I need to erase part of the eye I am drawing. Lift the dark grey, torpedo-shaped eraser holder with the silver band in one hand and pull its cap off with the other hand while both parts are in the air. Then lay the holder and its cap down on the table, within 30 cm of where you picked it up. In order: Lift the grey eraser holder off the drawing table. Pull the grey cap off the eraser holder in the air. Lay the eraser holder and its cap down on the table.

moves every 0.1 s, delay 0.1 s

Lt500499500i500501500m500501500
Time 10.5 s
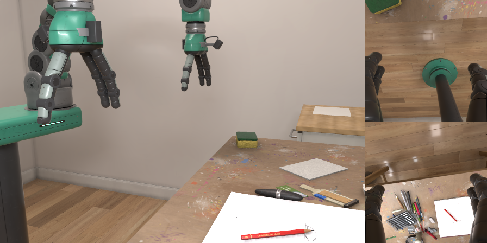C512 R458523389500600500546500589126t500425646i512574647m488574647e406440422 L510527512500600500454500411126t500575645i512426647m488426647e459427535

Rt500506500i500494500m500494500 L502504489499501497500t500494500i500506500m500506500
Rt500512500i500489500m500489500 L505510471497503492500t500488500i500512500m500512500
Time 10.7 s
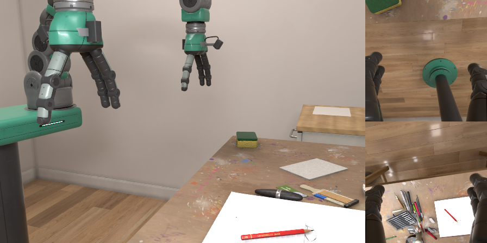C512 R458523389500600500546500589126t500425646i512574647m488574647e406440422 L510527512500600500454500411126t500574646i512427647m488427647e459427535

Ri500489500m500489500 L508515457495504487500t500488500i500512500m500512500
Rt500510499i500490499m500490499 L510517451493505483500t500490500i500511500m500511500
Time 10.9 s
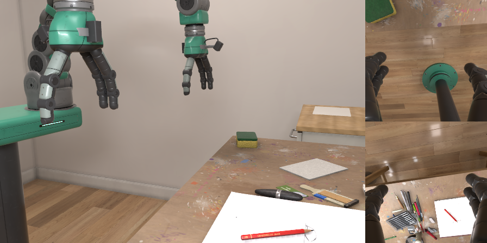C512 R458523389500600500546500589115t500433646i512565647m488565647e406440422 L511530504507600497451501413115t500567646i512435647m488435647e457428532

Rt500507500i500489500m500489500 L511518449492506481500t500493500i500511500m500511500
Rt500506500i500489500m500489500 L510520448491507480500t500495500i500511500m500511500
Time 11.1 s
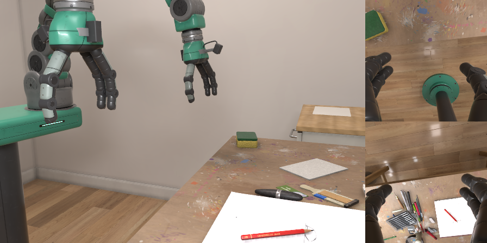C512 R458523389500600500546500589104t500439646i512560647m488560647e406440422 L514534493519598492448503414103t500561646i512441647m488441647e454430526

Rt500505500i500488500m500488500 L512520448491507478500t500495500i500511500m500511500
Rt500506500i500489500m500489500 L512521450491507478500t500494500i500511500m500511500
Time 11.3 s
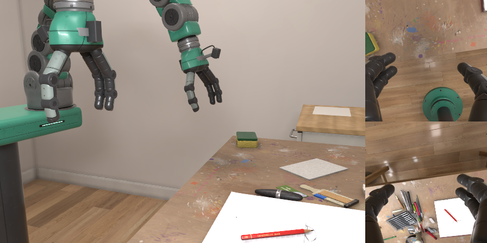C512 R458523389500600500546500589093t500442646i512553647m488553647e406440422 L516538482532593485445505417093t500558646i512448647m488448647e451433520

Rt500507500i500489500m500489500 L514521449490507478500t500493500i500511500m500511500
Rt500508500i500488500m500488500 L514522450490507478500t500492500i500511500m500511500
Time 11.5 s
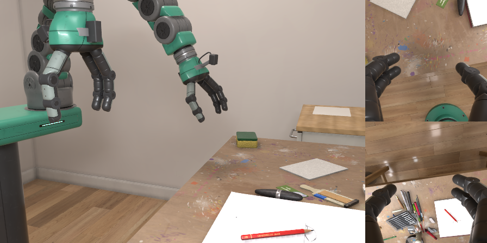C512 R458523389500600500546500589086t500445646i512548647m488548647e406440422 L518541474542588479442508419086t500555646i512452647m488452647e448438513

Rt500509500i500488500m500488500 L516523451491507477500t500491500i500512500m500512500
Rt500509500i500488500m500488500 L518524452491507478500t500491500i500512500m500512500
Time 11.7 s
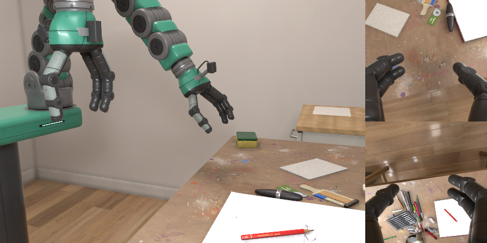C512 R458523389500600500546500589072t500450646i512540647m488540647e406440422 L523547460556577469439513421072t500550646i512460647m488460647e446445506

Rt500509500i500489500m500489500 L519526453491507479500t500491500i500512500m500512500
Rt500509500i500495500m500495500 L521527455491507480500t500491500i500512500m500512500
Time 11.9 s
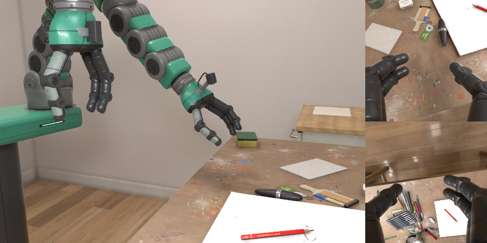C512 R458523389500600500546500589060t500456646i512533647m488533647e406440422 L527552450565566462438518424060t500544646i512467647m488467647e444455497

Rt500511500i500495500m500495500 L522528461492506482500t500489500i500506500m500506500e505563477
Rt500512500 L522525469493505485500t500488500i500506500m500506500
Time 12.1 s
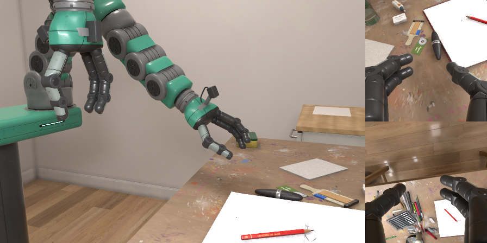C512 R458523389500600500546500589051t500461646i512529647m488529647e406440422 L531557440571555456437522426048t500539646i512474647m488474647e443468490

Rt500503499i500496499m500496499 L517518481495503489500t500487500i500504500m500504500
Rt500512497i500489497m500489497 L507509492t500497499i500502499m500502499
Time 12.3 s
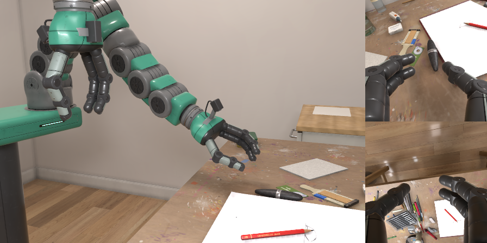C512 R458523389500600500546500589042t500468646i512527647m488527647e406440422 L536562434574547452437524426038t500532646i512476647m488476647e446480487

Rt500504500i500499500m500499500 Lt500492497i500508498m500508498
Rt500509498i500495499m500495499 Lt500496500i500501500m500501500
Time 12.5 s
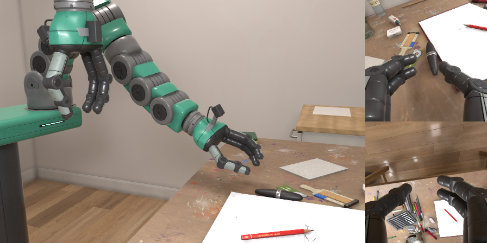C512 R458523389500600500546500589033t500472644i512522645m488522645e406440422 L537563433575544451437525426032t500528646i512478646m488478646e448484486

Rt500499501i500505501m500505501 Lt500492498i500504499m500504499
Lt500484495i500511496m500511496
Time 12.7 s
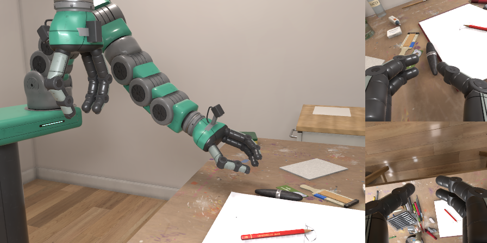C512 R458523389500600500546500589030t500475644i512522646m488522646e406440422 L537563433575544451437525426026t500524645i512481646m488481646e448484486

L505503495498499501500t500499501i500498501m500498501
L513508488495498503500t500503502
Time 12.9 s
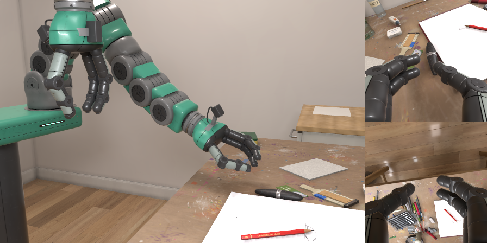C512 R458523389500600500546500589034t500474645i512525646m488525646e406440422 L537563433575544451437525426012t500516642i512486644m488486644e448484486

L518512483493497504500
L519514480492496504500
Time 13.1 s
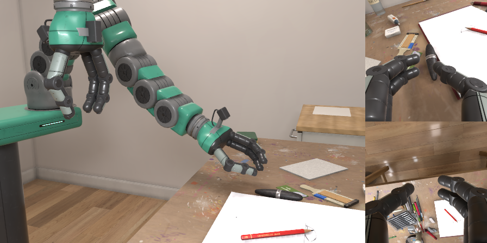C512 R458523389500600500546500589036t500473645i512526646m488526646e406440422 L540565430575544451438520424022t500520645i512481646m488481646e451486486

L518513483493496504500
L515512487494498503500
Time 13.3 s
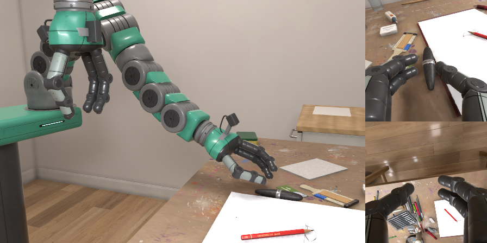C512 R458523389500600500546500589036t500473645i512526646m488526646e406440422 L544568426575544451440514421025t500522645i512480647m488480647e457490486

L509511492496499502500
L504510497
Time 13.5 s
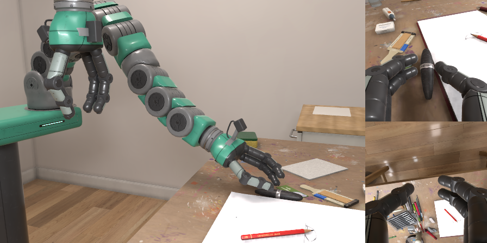C512 R458523389500600500546500589036t500473645i512526646m488526646e406440422 L547570424575544451441511420025t500522645i512479647m488479647e461493485

L501507500501501499500
L502504502503502497500
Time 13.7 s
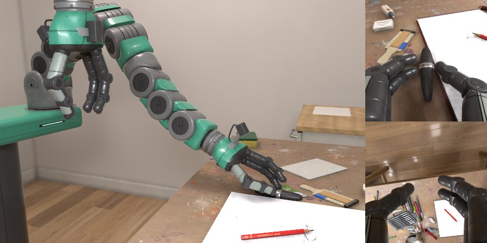C512 R458523389500600500546500589036t500473645i512526646m488526646e406440422 L548573423575544450441509419025t500522645i512479647m488479647e462495485

L503503504505503496500
L503504505506504496500
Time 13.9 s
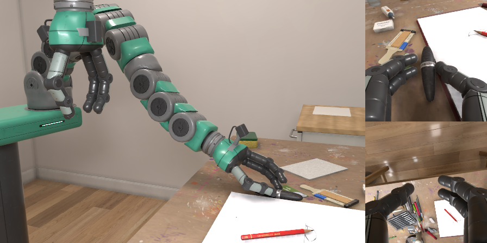C512 R458523389500600500546500589036t500473645i512526646m488526646e406440422 L548573424575543450441512420025t500522645i512479647m488479647e463496486

L503505505507504496500
L503506505506504497500
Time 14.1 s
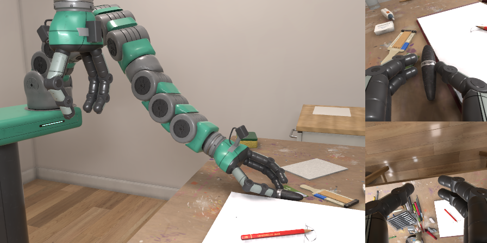C512 R458523389500600500546500589036t500473645i512526646m488526646e406440422 L549574425575543450438519423025t500522645i512479647m488479647e463497486

L502505503504503498500
L501504502
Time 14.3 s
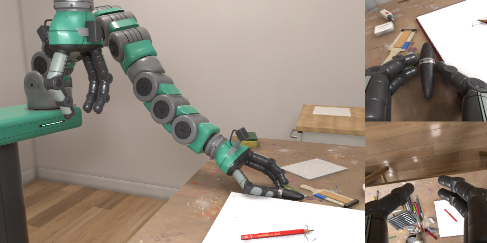C512 R458523389500600500546500589036t500473645i512526646m488526646e406440422 L549575426575543450437523426025t500522645i512479647m488479647e464498487

hold
hold
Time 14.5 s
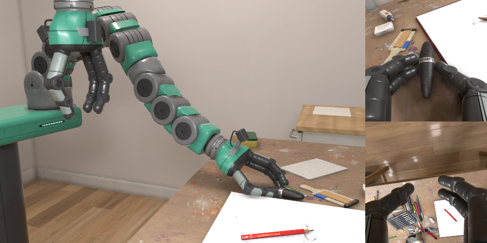C512 R458523389500600500546500589036t500473645i512526646m488526646e406440422 L550576426575543450437524427025t500521645i512479647m488479647e465498488

Lt500497501i500504500m500504500
Lt500496501i500506500m500506500
Lt500495500
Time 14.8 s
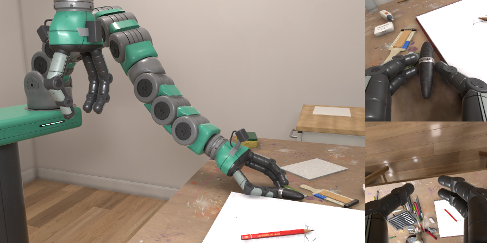C512 R458523389500600500546500589036t500473645i512526646m488526646e406440422 L550576426575543450437524427024t500521645i512480647m488480647e465498488

Lt500494500i500506500m500506500
Lt500499499i500506499m500501499
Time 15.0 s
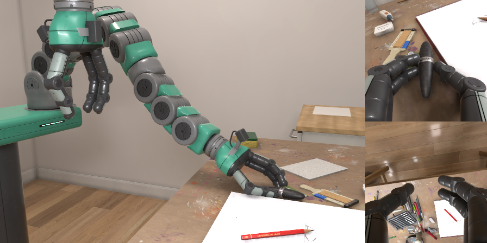C512 R458523389500600500546500589036t500473645i512526646m488526646e406440422 L550576426575543450437524427019t500519646i512483647m488482647e465498488

Li500506499
Li500506500
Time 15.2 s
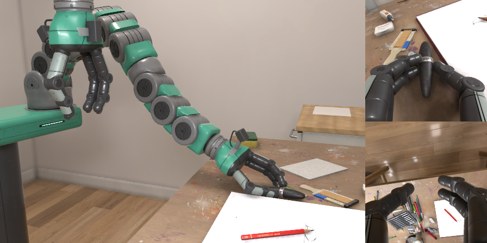C512 R458523389500600500546500589036t500473645i512526646m488526646e406440422 L550576426575543450437524427016t500518646i512486647m488483648e465498488

Lt500498499i500500499m500502499
Lt500486495i500508496m500510497
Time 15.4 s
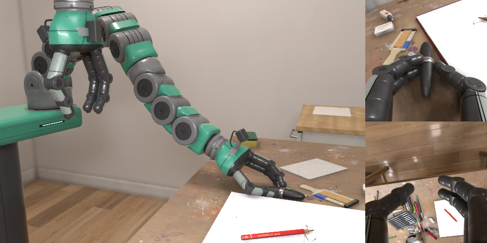C512 R458523389500600500546500589036t500473645i512526646m488526646e406440422 L550576426575543450437524427016t500519646i512489647m488482647e465498488

Lt500476489i500515492m500518493
R503501502500501500500 L499500500t500471485i500521489m500524490
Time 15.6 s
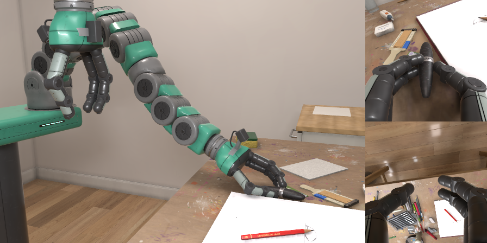C512 R458523389500600500546500589036t500473645i512526646m488526646e406440422 L550576426575543450437524427015t500518645i512489646m488482647e465498488

R516504510502506498500 L497495501t500474486
R530508519504512496500 L493488502500500499500t500475487i500521490m500525489
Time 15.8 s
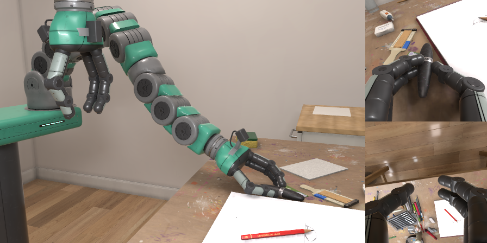C512 R459523389500600500547500588036t500473645i512526646m488526646e407440422 L550575426575543450437524427012t500515644i512489646m488482647e465498488

R539510525505516495500 L487480504501504496500t500479490i500513494m500525489
R543511527505519494500 L481476505503508493500t500487494i500501500m500524490
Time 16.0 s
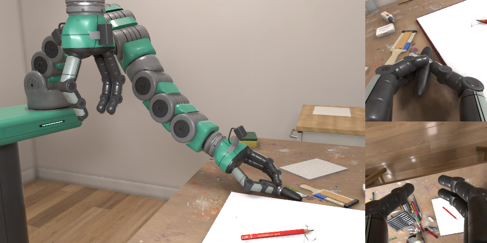C512 R465525393503600503554496584036t500473645i512526646m488526646e410442422 L548573427575543450437525427003t500512643i512502640m488480648e463496487

R545512527506521494500 L474473506505512489500t500485493i500501500m500527489
R544512528507521493500 L467474506506516486500t500482491i500503498m500529487
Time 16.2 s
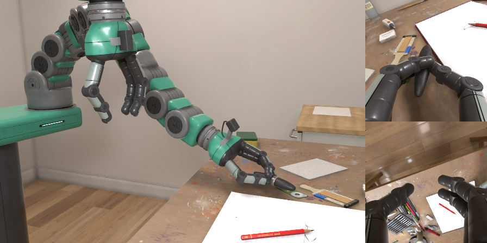C512 R474527399507600506564491576036t500473645i512526646m488526646e414446423 L544568428574540446434529431003t500512643i512504640m488480648e458492489

R544512528507521492500 L464478508506518484500t500480490i500505498
R544511528506522492500 L464480507506519484500t500479489i500506497m500530486
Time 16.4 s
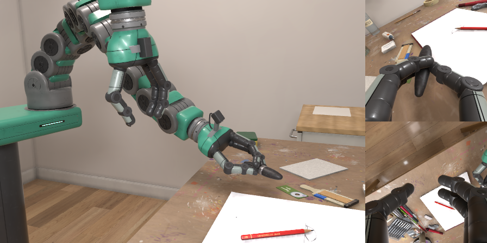C512 R484529404512599509575485565036t500473645i512526646m488526646e419451424 L537562429571535440430539440003t500512644i512503640m488480648e451489489

R544511528506521493500 L462480505506519484500i500505498e475494503
R543511528506520493500 L461484506506518485500m500531486e478495502
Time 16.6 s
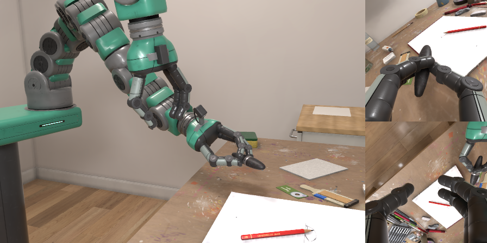C512 R493532410518598511583478551036t500473645i512526646m488526646e422454426 L529558431566530431428550452002t500512644i512504640m488480648e444488490

R538511524505516494500 L463485504505516486500e483493502
R530508520503512495500 L469487503503513489500e487494501
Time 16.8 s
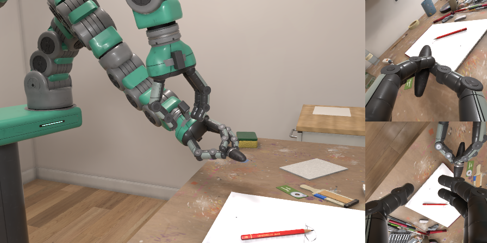C512 R503534416524596512589473537036t500473645i512526646m488526646e427459428 L521555433560527425428559464002t500512643i512505640m488480648e439487491

R518504511502507497500 L481494501501507494500
L493498499500503498500
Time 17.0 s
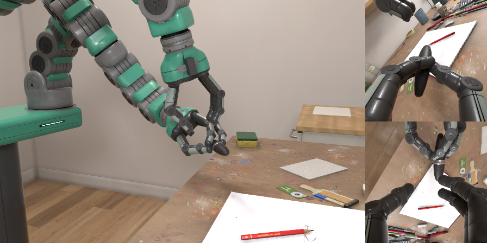C512 R510536420528595513591470529036t500473645i512526646m488526646e430462431 L514552434555524420430566472002t500512643i512505640m488480648e436486491

Lt500483492i500502499m500529487
Lt500489496i500498501m500525490
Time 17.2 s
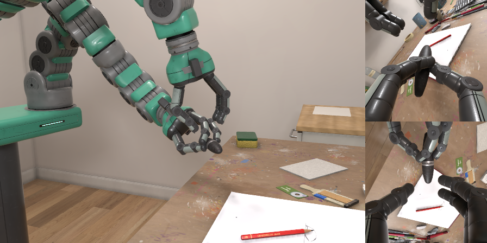C512 R511536421529595513591469526036t500473645i512526646m488526646e431463431 L512551433553523419431568474002t500512643i512505640m488480648e435486491

R501502500500500499500 Lt500495499i500494503m500520492
R505513502500502496500
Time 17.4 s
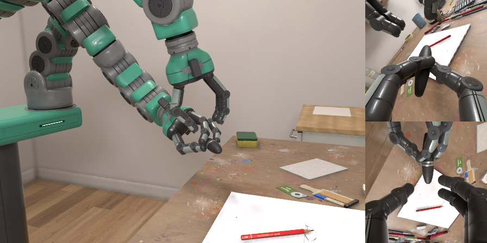C512 R511536421529595513591468526036t500473645i512526646m488526646e431463431 L512551433553523418431567474003t500512644i512504640m488480648e435486491

R508524504501503493500 Lt500492497m500519493
R509528504501503494500 Lt500490496m500516494
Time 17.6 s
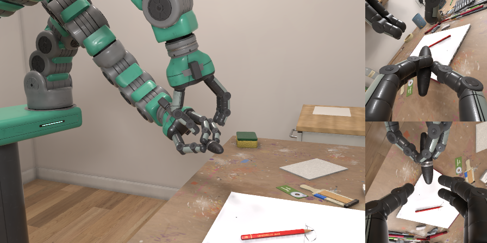C512 R512538422532594513591466525036t500473645i512526646m488526646e431463432 L512551433553523418431567474006t500515646i512501642m488482647e436486491

R508525504500502496500
R507520504500501498500
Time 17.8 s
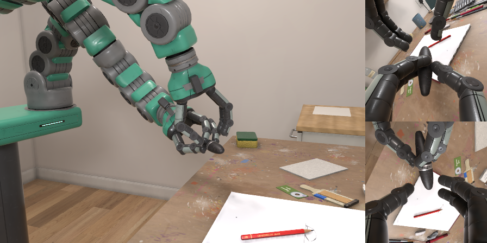C512 R514544422536592513589462523036t500473645i512526646m488526646e431465432 L512551433553523418431567474007t500516646i512499643m488483647e436486491

R505513503
R503506501500500499500
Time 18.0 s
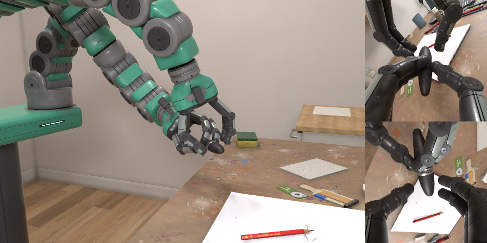C512 R516549423538592513589460522036t500473645i512526646m488526646e432467433 L512551433553523418431567474007t500516646i512499643m488483647e436486491

hold
hold
